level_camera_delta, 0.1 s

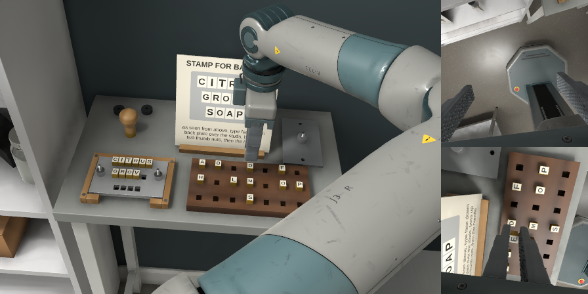R 94 630 605, 0 100 0, -5 0 -100, 14. L -423 378 412, 0 100 0, 98 0 -19, 128. Camera 1611, 4 72 70, 100 -6 0

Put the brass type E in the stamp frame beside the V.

R441497494500500500494 L499500500500500500500
